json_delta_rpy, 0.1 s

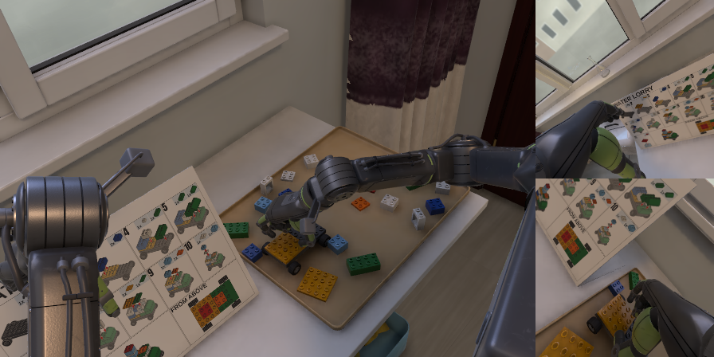R 492 -144 57, -1 0 -100, 99 15 -1, 33, tips 16 13 109, 15 80 110, 6 43 74, -10 40 66, -21 39 59. L 532 249 366, 0 0 -100, -100 0 0, 96, tips 15 12 123, 21 -106 124, 4 -106 125, -13 -107 122, -28 -104 102. Base. Camera 116 385 835, 45 -59 -67, -84 -53 -9

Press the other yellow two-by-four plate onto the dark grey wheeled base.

{"right": {"position": {"x": 0.8, "y": 0.3, "z": -0.4}, "rotation": {"roll": -0.2, "pitch": -0.1, "yaw": -5.4}}}
